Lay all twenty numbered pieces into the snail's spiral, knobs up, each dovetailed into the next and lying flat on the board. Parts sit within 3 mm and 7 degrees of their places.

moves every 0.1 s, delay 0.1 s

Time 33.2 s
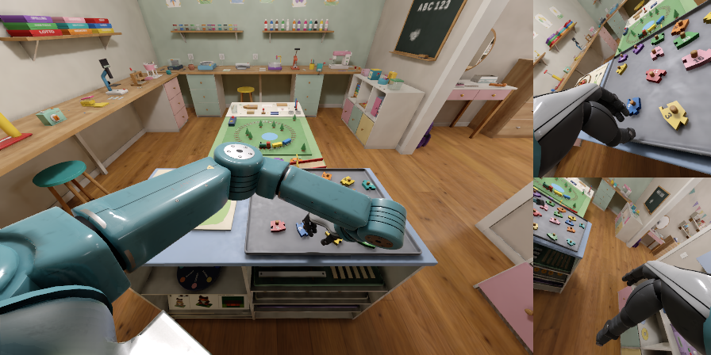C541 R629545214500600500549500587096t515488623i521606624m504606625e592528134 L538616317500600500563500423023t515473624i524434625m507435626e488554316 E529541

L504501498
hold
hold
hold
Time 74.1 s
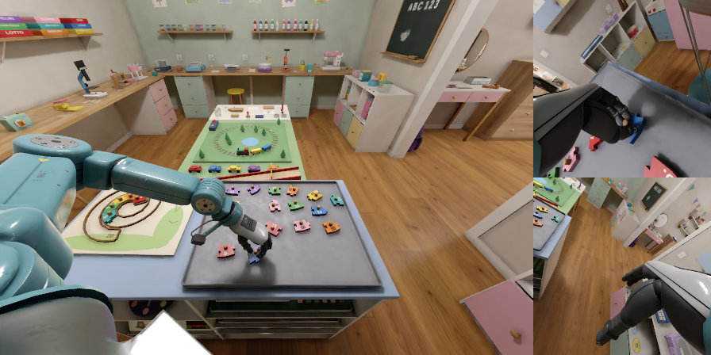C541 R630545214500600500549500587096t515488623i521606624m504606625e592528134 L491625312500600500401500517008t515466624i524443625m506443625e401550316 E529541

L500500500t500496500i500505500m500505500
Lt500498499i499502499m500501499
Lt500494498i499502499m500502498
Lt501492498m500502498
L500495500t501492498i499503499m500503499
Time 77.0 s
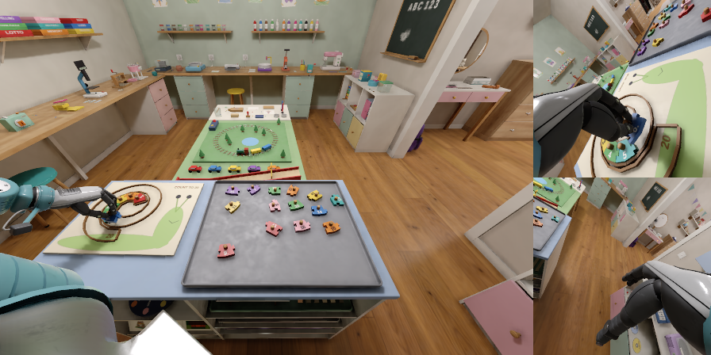C541 R630545214500600500549500587096t515488623i521606624m504606625e592528134 L371616339508599514440516422004t515464624i524445626m506445625e371553251 E529541

L497506501501499500500
hold
hold
hold
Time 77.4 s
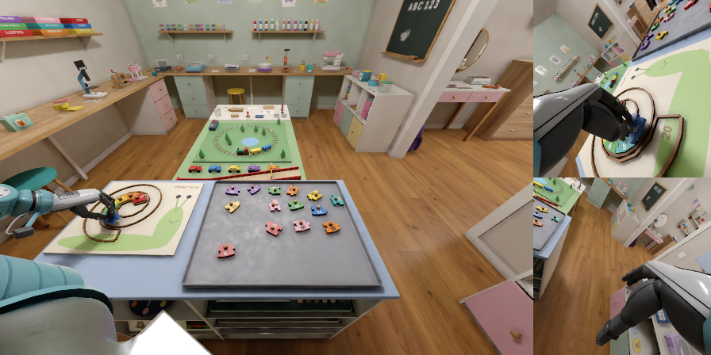C541 R630545214500600500549500587096t515488623i521606624m504606625e592528134 L368618340507598516442517420004t515464624i524445626m506445625e371556251 E529541

L501501500499501500500
L502503499498502500500
L502504499498502500500
L501504500
L499503501500501500500t499494498i499504498m500502499
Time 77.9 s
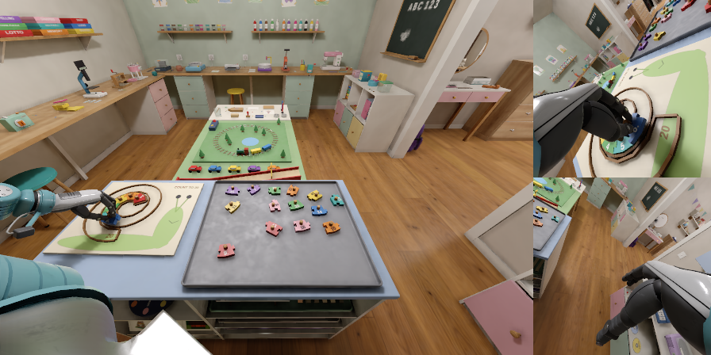C541 R630545214500600500549500587096t515488623i521606624m504606625e592528134 L369620340508599514440515421004t515464624i524445626m506445625e371556253 E529541

L497502501500502500500
L498500501
L501500501500501500500
L502500502500501500500
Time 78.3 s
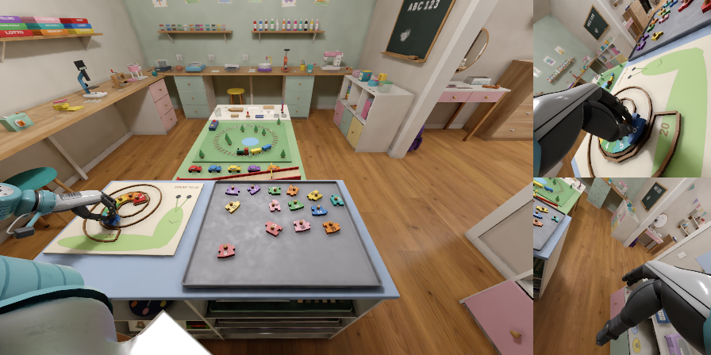C541 R630545214500600500549500587096t515488623i521606624m504606625e592528134 L368620340508599514439516422004t514464624i524446625m506445625e371556254 E529541

hold
L500501502
L501502501
L502503501498500503500
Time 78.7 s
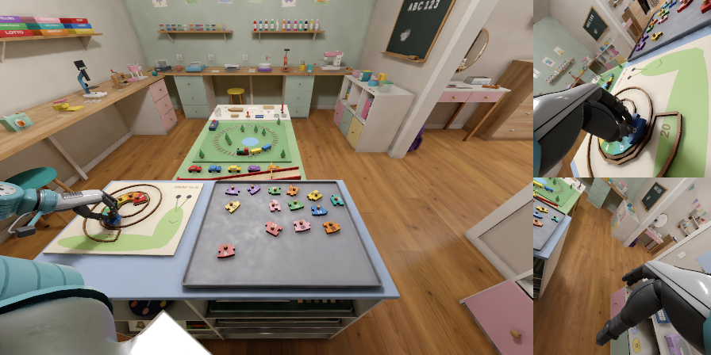C541 R630545214500600500549500587096t515488623i521606624m504606625e592528134 L368621341508599513438516423004t514464624i524446625m506445625e371556255 E529541

L502503502496500506500
L501502502496500505500t501494498i499503499m500503499
L501501500496499502500
L500501500496499501500
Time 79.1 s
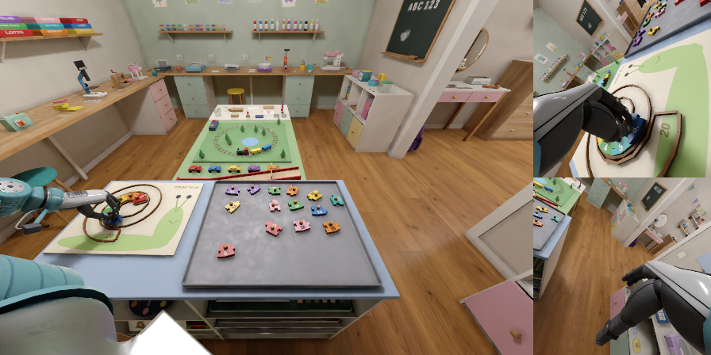C541 R630545214500600500549500587096t515488623i521606624m504606625e592528134 L369622341503600509437509422004t514464624i524446625m506445625e371554256 E529541

L500502500495500501500
L500503501494500501500
L500503502494500501500
L500504502495500500500
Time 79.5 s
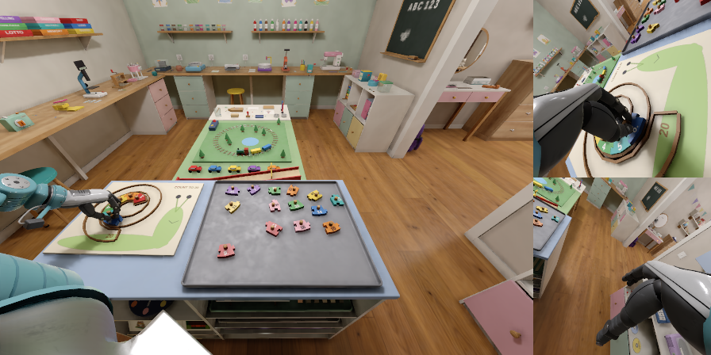C541 R630545214500600500549500587096t515488623i521606624m504606625e592528134 L369622341501600501438502421004t514464624i524446625m506445625e371551261 E529541

L500505502
L500503501499500500500
hold
hold
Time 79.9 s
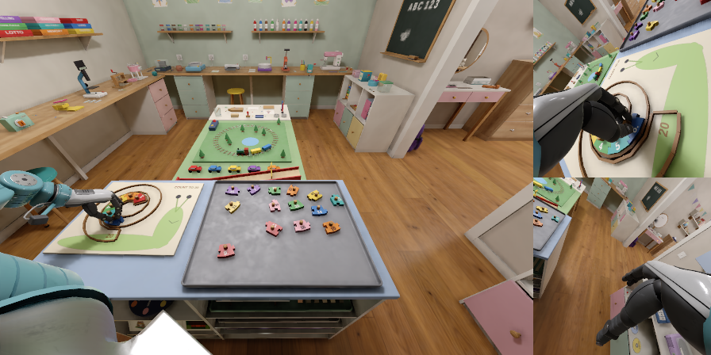C541 R630545214500600500549500587096t515488623i521606624m504606625e592528134 L369624342501600498438499422004t515464624i524446625m506445625e371551263 E529541

Lt501497499i500502499m500502499
L500499500t499500500i500501500m500501500
Lt500501500i500499500m500499500
L500498500t500501500i500498500m500498500
L500498500t500502500i500497500m500497500
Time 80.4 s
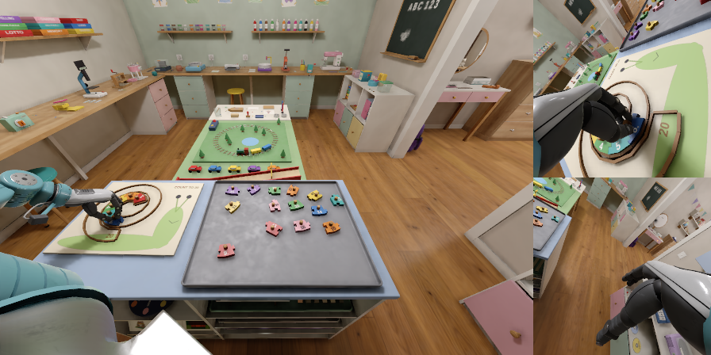C541 R630545214500600500549500587096t515488623i521606624m504606625e592528134 L369624342501600498438499422005t514466624i524445625m506445625e371551263 E529541

L500496500t500503500i500497500m500497500
L500492500t500507500i500491500m500491500
L503487501t501505500
L514483504
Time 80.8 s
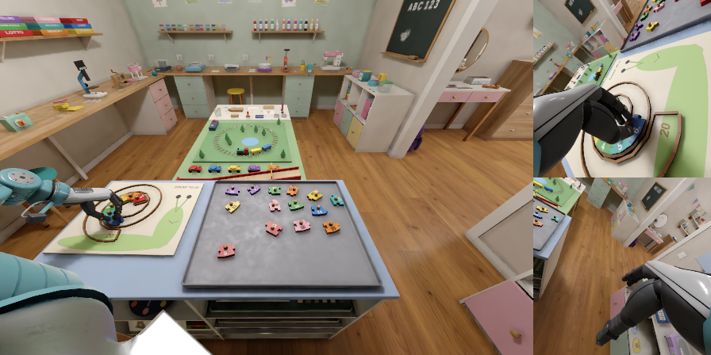C541 R630545214500600500549500587096t515488623i521606624m504606625e592528134 L369622342501600498438499422013t514469624i524441625m506440625e371550262 E529541

L526483509
L541489514
L552496518500501500500
L559499520501501500500
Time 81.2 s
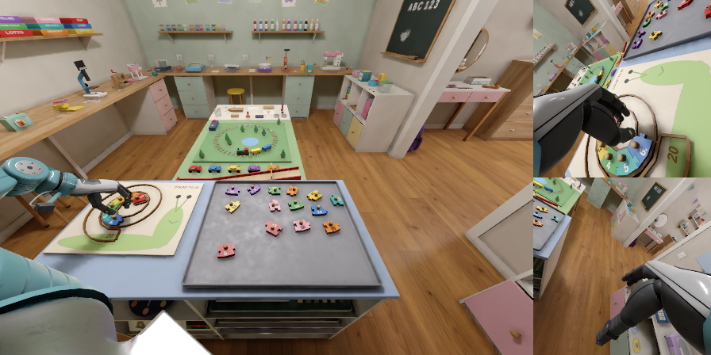C541 R630545214500600500549500587096t515488623i521606624m504606625e592528134 L382616346501600498438498422022t515472624i524435625m506434625e371545264 E529541

L560500520
L561499520
L561500520
L561500520
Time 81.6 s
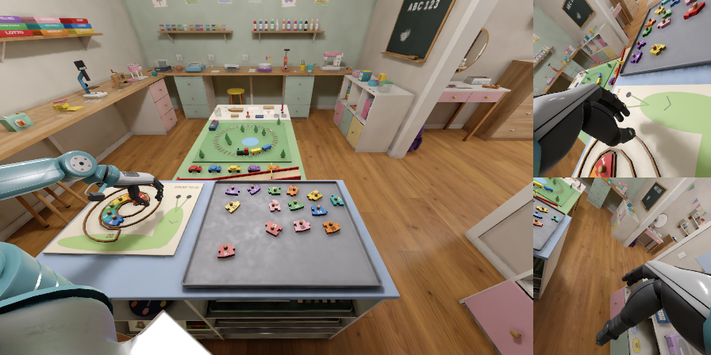C541 R630545214500600500549500587096t515488623i521606624m504606625e592528134 L404615354500600498437499422023t515472624i524435625m506434625e372542272 E529541

L561500520
L561500520501501500500
L561500520
L560499520
